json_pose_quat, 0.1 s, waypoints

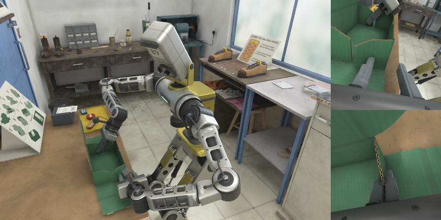R 451 -39 858, 59 1 -81, 1 -100 -1, 2. L 369 197 866, 1 -96 -29, -100 -2 0, 44. Base. Camera 488 925 1563, -33 -81 -48, -92 39 -1
{"right": {"position": [0.451, -0.039, 0.858], "rotation": [0.004, -0.951, -0.002, -0.309], "gripper": 0.002}, "left": {"position": [0.369, 0.197, 0.866], "rotation": [0.420, 0.573, -0.562, 0.424], "gripper": 0.044}, "base": [0.000, 0.000, 0.000]}

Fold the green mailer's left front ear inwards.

{"right": {"rotation": [0.001, -0.951, -0.003, -0.311], "gripper": 0.000}, "left": {"position": [0.370, 0.147, 0.875], "rotation": [0.440, 0.554, -0.547, 0.447], "gripper": 0.038}, "base": [0.000, 0.000, -0.001]}
